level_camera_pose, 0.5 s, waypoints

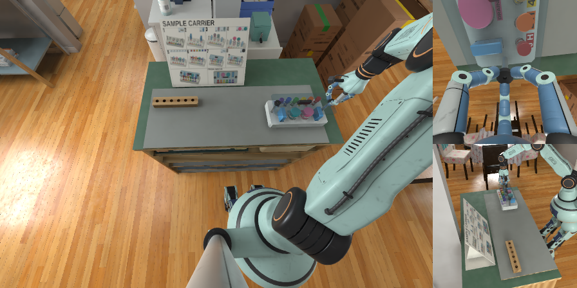R 535 548 427, -1 100 -1, 57 1 82, 20, tips 0 -18 145, 15 10 145, -16 9 145. Base. Camera 1493, 0 93 36, 100 0 0
R634637357499600499557501582020t500500500i500500500m500500500 B500500500

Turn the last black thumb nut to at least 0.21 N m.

R634637357500600500600500498005t500525484i468482475m531482476
